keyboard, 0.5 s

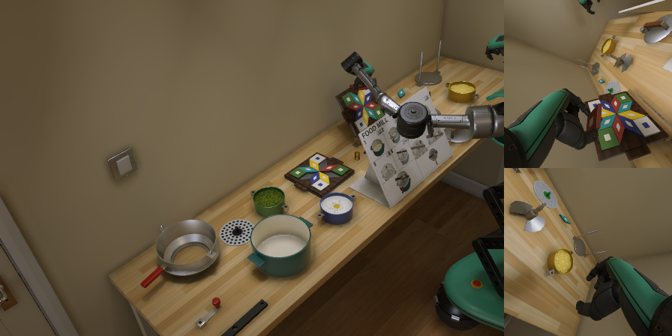R 922 999 1912, 34 89 30, -66 0 75, 28, tips 15 17 124, 15 77 125, 6 44 74, -10 40 66, -21 39 60. L 326 980 1788, -18 89 41, -78 13 -62, 17, tips 15 -25 124, 15 -69 126, 6 -45 63, -10 -42 56, -22 -42 51. Base. Camera 1245, -7 60 80, 99 12 0

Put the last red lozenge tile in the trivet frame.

L> x15 B 0 60 12.8
